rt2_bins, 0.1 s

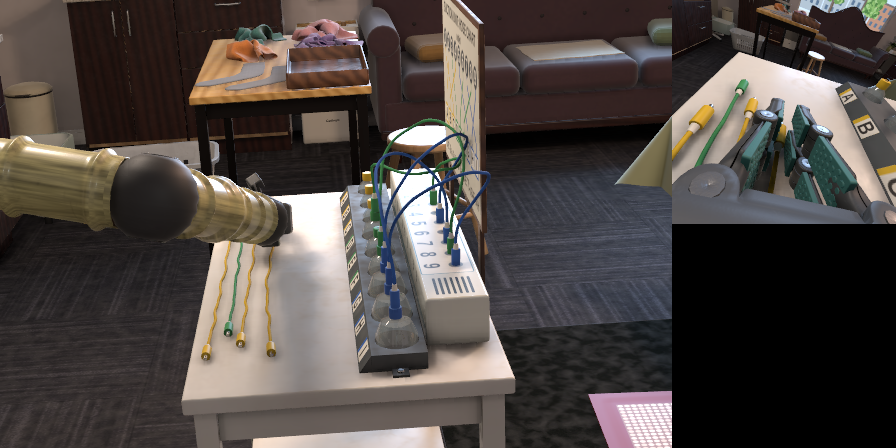R 818 79 834, 33 89 -33, 94 -35 1, 13. Base. Camera 302 -1841 1515, 30 90 -33, 94 -33 -6

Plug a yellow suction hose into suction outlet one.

0 129 129 138 120 122 136 255 128 128 128
